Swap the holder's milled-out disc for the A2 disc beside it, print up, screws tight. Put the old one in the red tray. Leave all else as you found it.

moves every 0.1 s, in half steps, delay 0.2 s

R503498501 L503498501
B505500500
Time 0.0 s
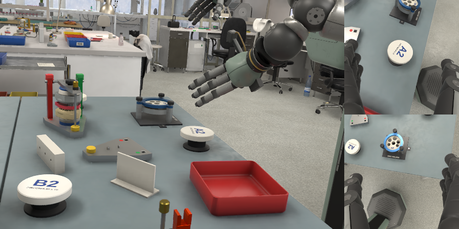C516 R530509613452578461447510584126t500425645i523574647m500574647r477574647e610442701 L535548485461560570583489555126t500576645i523426647m500426647r477426647e637513434

B516500500
B529500500
B535500500
B532500499
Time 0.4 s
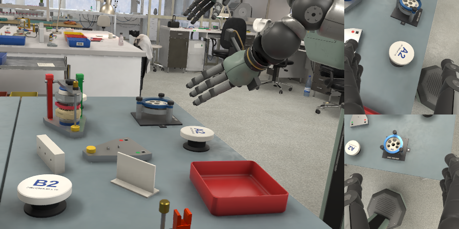C516 R525508612451578461447509584126t500425645i523574647m500574647r477574647e604442700 L530547485461559570583489555126t500576645i523426647m500426647r477426647e631513433

B519500499
hold
hold
hold
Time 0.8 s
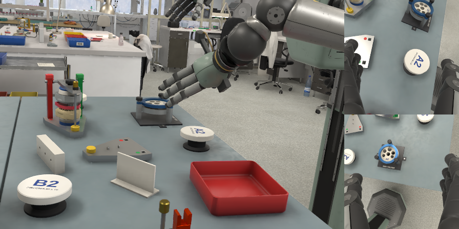C516 R512510611453579461447510584126t500425645i523574647m500574647r477574647e595442699 L517548483462560570583488555126t500576645i523426647m500426647r477426647e622512431

hold
hold
hold
hold
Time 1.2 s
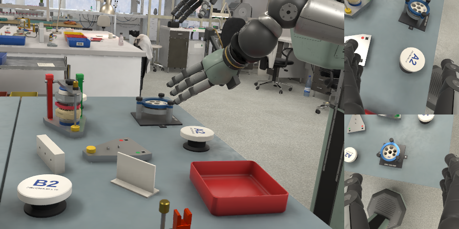C516 R516509611452578461447510584126t500425645i523574647m500574647r477574647e595442699 L520547484461560570583489555126t500576645i523426647m500426647r477426647e622513432

hold
hold
hold
R499500503
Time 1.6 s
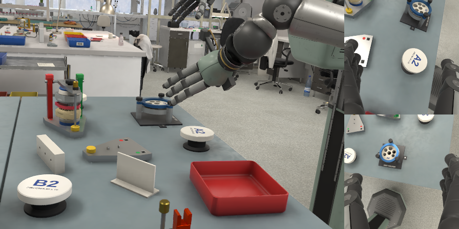C516 R515509611452578461447510584126t500425645i523574647m500574647r477574647e595442699 L519547484461560570583489555126t500576645i523426647m500426647r477426647e622513432

R496500506497504499500
R494498513495508498500
R495494521492514497500
R492490529488520496500e513510512
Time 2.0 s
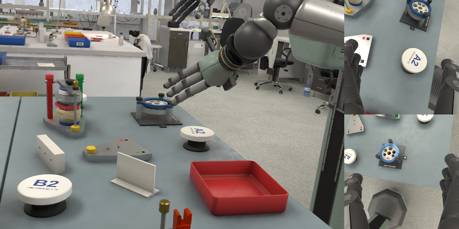C516 R514509612451578461450512586126t500425645i523574647m500574647r477574647e595443700 L519548484461560570583489555126t500576645i523426647m500426647r477426647e622513432

R489490537484524493500e517514515
R485492544480528493500e519522521
R483494550477534490500e520528524
R482494554472538487500e520532524
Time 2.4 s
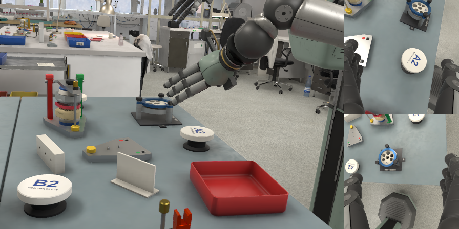C516 R511508620448576461466524591126t500425645i523574647m500574647r477574647e599447704 L519547484461560570583489555126t500576645i523426647m500426647r477426647e622513432

R484496558468542484500e522540528
R485502562464546484500e522546528
R486508559460546481500e519552527
R485512555457546478500e515556527
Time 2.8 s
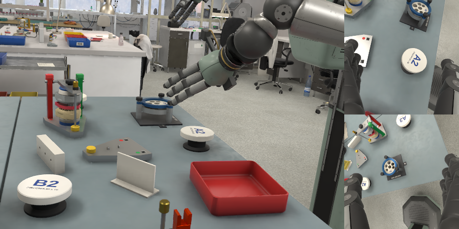C516 R507508631445573460499548588126t500425645i523574647m500574647r477574647e604456710 L519548484461560570583489555126t500576645i523426647m500426647r477426647e622513432

R487522550454548475500e509564524
R488528541452548471500e502568523
R488536530449546468500e496572519
R488542518448544466500e488574513
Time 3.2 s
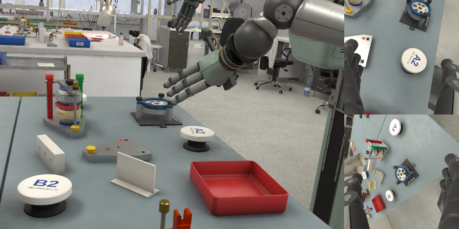C516 R504512641444569455538570560126t500425645i523574647m500574647r477574647e606471716 L519547484461560570583489555126t500576645i523426647m500426647r477426647e622513432

R487548505447542463500e480578508
R489552487447538458500e468578502
R490554468448536454500e458582497
R489556451451532451500e444580489
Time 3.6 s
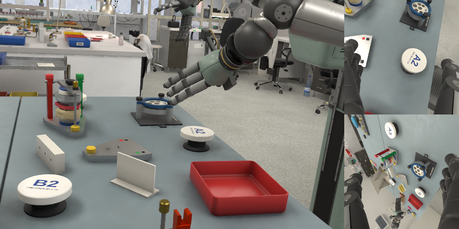C516 R500522642448566445571569515126t500425645i523574647m500574647r477574647e603487718 L519548484461560570583489555126t500576645i523426647m500426647r477426647e622513432

R489550433454528449500e436574480
R490548418460524447500e424562471
R494546408466522445500e420550465
R499538399473518446500e417540457
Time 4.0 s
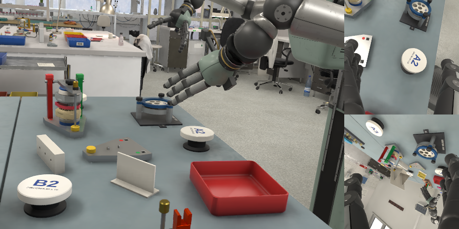C516 R498534627461564433592534479126t500425645i523574647m500574647r477574647e589502714 L519547484461560570583489555126t500576645i523426647m500426647r477426647e622513432

R504534395479516446500e415526452
R510532393487514445500e410510445
R511528397495514448500e410496441
R515526402503514452500e415486436
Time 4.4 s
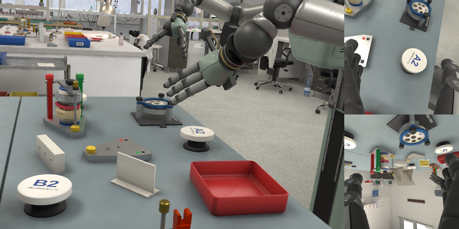C516 R499542604480566427593490465126t500425645i523574647m500574647r477574647e571508703 L519548484461560570583489555126t500576645i523426647m500426647r477426647e622513432

R520524413508516454500e418476433
R520522424514516458500e426466432
R518520435520518462500e432454430
R516518449524520469500e441450431
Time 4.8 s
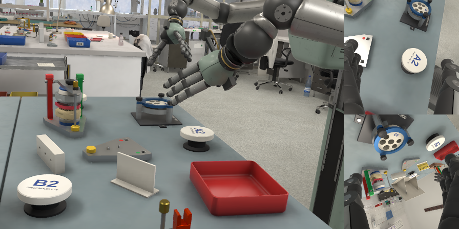C516 R504549583498576435578461452126t500425645i523574647m500574647r477574647e554503690 L519548484461560570583489555126t500576645i523426647m500426647r477426647e622513432

R513516461528522474500e446444429
R507514474529524480500e458440435
R501512487528526485500e467440438
R497508497530526488500e473438436
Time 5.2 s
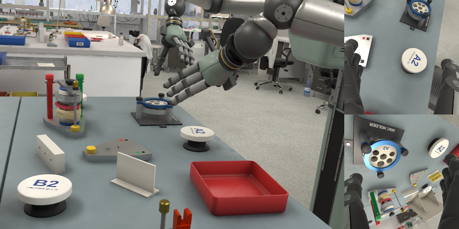C516 R506553575503588453561461431126t500425645i523574647m500574647r477574647e543490675 L519548483461560570583489555126t500576645i523426647m500426647r477426647e622512432

R493502503529526493500e479438440
R489500511527528498500e486446448
R487496516526528501500e490446448
R486494518522524502500e494450453
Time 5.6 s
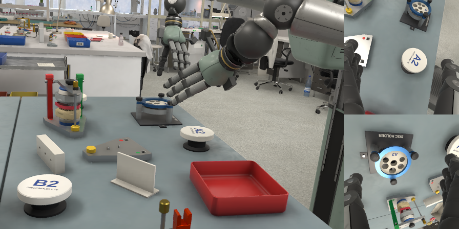C516 R503554576500596471545474414126t500425645i523574647m500574647r477574647e539477663 L519548483461560570583489555126t500576645i523426647m500426647r477426647e622513432

R484490519521522505500e497458458
R484490519517520506500e499464464
R486490518515518505500e501468470
R488490518512516504500e502474473
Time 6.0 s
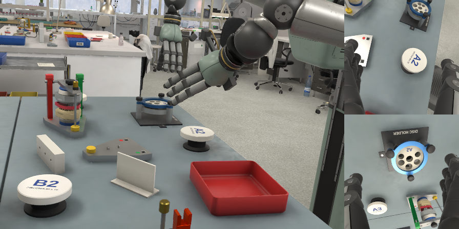C516 R499552581492599489528492405126t500425645i523574647m500574647r477574647e539468655 L519548483461560570583489555126t500576645i523426647m500426647r477426647e622512432

R492490514508512505500e501484480
R497492510506506504500e501488485
R498496507
hold
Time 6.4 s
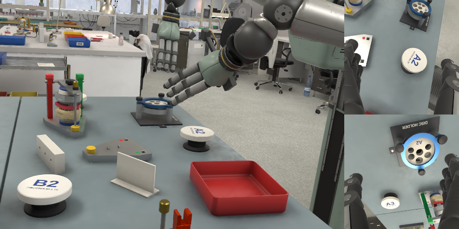C516 R497551583489599496521498402126t500425645i523574647m500574647r477574647e539463651 L519547483461560570583489555126t500576645i523426647m500426647r477426647e622513432

hold
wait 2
R503498503
R505496502
R503496503
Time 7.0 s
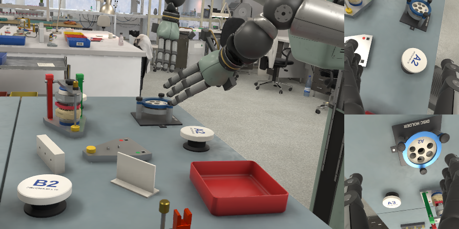C516 R497551583489599496521498402126t500425645i523574647m500574647r477574647e539463651 L519548483461560570583489555126t500576645i523426647m500426647r477426647e622513432

hold
hold
R503500503t500501500i500499500m500499500r500499500 L500498504489512515500t500499500i500501500m500501500r500501500
R503502503t500504500i500496500m500496500r500496500e502492493 L498498507474528534500t500495500i500505500m500505500r500505500
R503506501t500508500i500492500m500492500r500492500e503488490 L495498510459544550500t500492500i500508500m500508500r500508500
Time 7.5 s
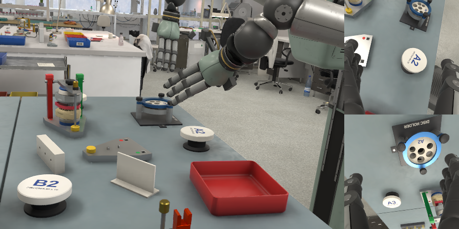C516 R497551583489599496521498402126t500425645i523574647m500574647r477574647e539463651 L519548483461560570583491554126t500576645i523426647m500426647r477426647e622512432

R503508501t500510500i500490500m500490500r500490500e501492491 L494498513446558564500t500490500i500505500m500505500r500505500
R501510504t500510500i500490500m500490500r500490500 L491500516441568568500t500497500i500504500m500504500r500504500
R501510502t500508499i500490499m500490499r500490499 L488502518440572566500t500498500i500504500m500504500r500504500
R501514502t500507499i500489499m500489499r500489499 L483504522439574563500t500499500
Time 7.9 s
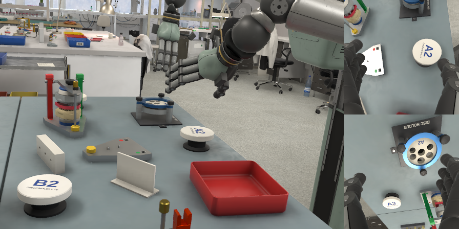C516 R497552583489599496521498402113t500433646i523564647m500564647r477564647e540461650 L518548485460567563591539516116t500567645i523433647m500433647r477433647e619511432

R503518501500502500500t500506500i500489500m500489500r500489500 L482502524438574561500t500498500
R503520503t500507500i500489500m500489500r500489500 L480502527439578558500e455496511
R503520503t500507500i500489500m500489500r500489500 L480504525437582554500t500491502i500505501m500505501r500505501e453488512
R503520503t500509500i500489500m500489500r500489500 L478504526436584551500t500499500i500500499m500500499r500500499e449480513
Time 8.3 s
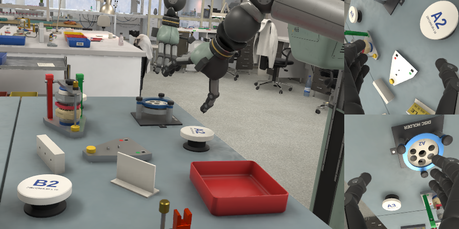C516 R497556583489599496521498402092t500441645i523551647m500551647r477551646e539463650 L513549489459575552554566448110t500566645i523437647m500437647r477437647e611510433

R503518501t500509500i500489500m500489500r500489500 L479504528437584548500t500496500i500502500m500502500r500502500e448474514
R503516501t500510500i500488500m500488500r500488500 L480504527438586544500t500503498i500498499m500498499r500498499e448470516
R503512501t500510500i500488500m500488500r500488500 L482502524438588539500t500502499e446478521
R501510502t500510500i500488500m500488500r500488500 L483502522438588535500e452468519
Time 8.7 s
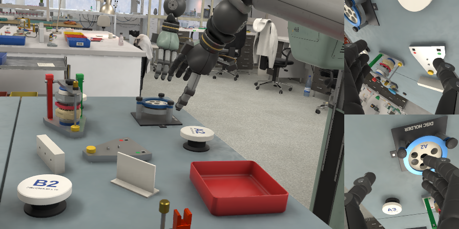C516 R497560583489599496521498402071t500450645i523538647m500538647r477538647e538465650 L508551494459582540485537408105t500562646i523439647m500439647r477439647e601505436

R501508504t500510500i500495500m500495500r500495500 L485502521440590532500i500499500m500499500r500499500e452466521
R503504503t500510500i500495500m500495500r500495500 L489498515441594530500e456458519
R503502501t500511500i500497500m500497500r500497500 L492500514441592525500e464454518
R503502503t500512499i500497500m500497500r500497500 L495500510452574519500e468464517
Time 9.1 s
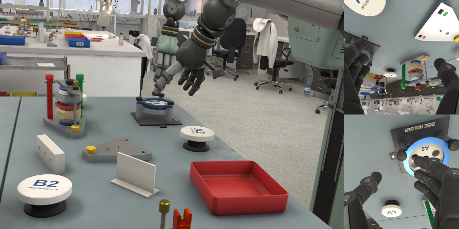C516 R497563583489599496521498402048t500462645i523527647m500527647r477527647e538466649 L504552498461588525420481443109t500564645i523437646m500437646r477437646e591497440

Rt500504499i500498500m500498500r500498500 L497498510468550510500
Rt500513496i500492498m500492498r500492498 L500500504483526505500
Rt500502500i500499500m500499500r500499500
Rt500502500i500499500m500499500r500499500 L503498501500502500500
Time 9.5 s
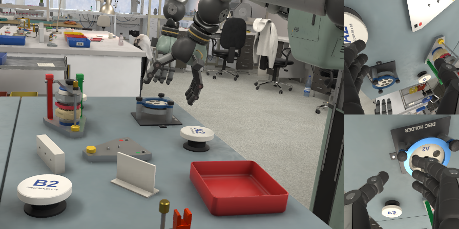C516 R497563583489599496521498402034t500471644i523523646m500523646r477523646e538467649 L502552500461591517408463486109t500564645i523437646m500437646r477437646e587492442

Rt500509498i500497499m500497499r500497499
R503498501t500501501i500502501m500502501r500502501
hold
L503498501
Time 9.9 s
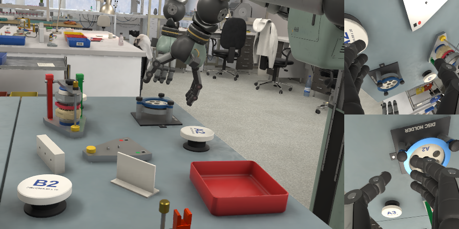C516 R497563583489599496521498402025t500478643i523520646m500520646r477520646e538467649 L503552499461591517408463487109t500564645i523437646m500437646r477437646e587492442

Ri500502500m500502500r500502500
L505496502
Rt500499500
hold
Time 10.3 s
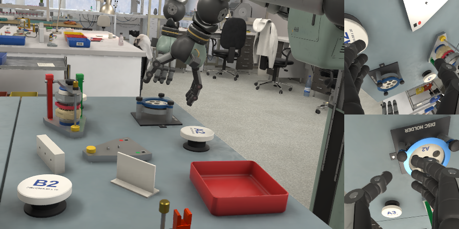C516 R497563583489599496521498402031t500475645i523524647m500524647r477524647e538467649 L503552499461591517408463487109t500564645i523437646m500437646r477437646e587492442

hold
R503502501497512499500
R503506501497526497500
R503510503496544495500
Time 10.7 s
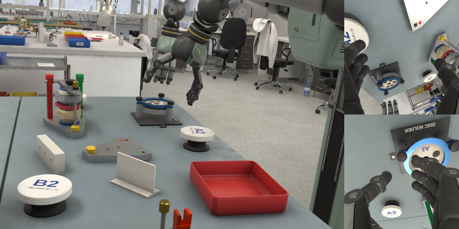C516 R497563583489599496517498402032t500475645i523524647m500524647r477524647e538467650 L503552499461591517408463487109t500564645i523437646m500437646r477437646e587492442

R504514500495560493500
R506520500495572493500e491526488
R506524500495580493500e492520486
R506526500495584491500e493514483
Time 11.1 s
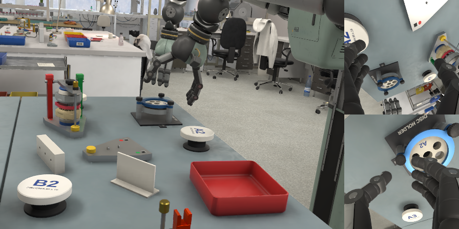C516 R498567583492600497475495403032t500475645i523524647m500524647r477524647e536472649 L503552499461591517408463487109t500564645i523437646m500437646r477437646e587492442

R504526500495584491500e493516481
R503524501497586493500
R503520503498582494500e493516483
R503514501498576494500e496508484
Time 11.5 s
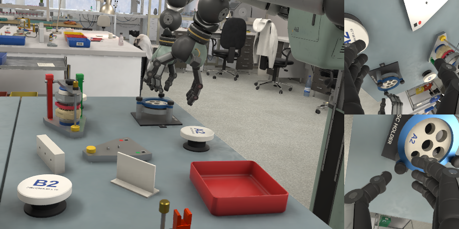C516 R498573582496600499422496437032t500475645i523524647m500524647r477524647e535476646 L503552499461591518408463487109t500564645i523437646m500437646r477437646e587492442

R503508501500566496500
R501508504500550496500
R501508504499534498500
R501506502500518500500
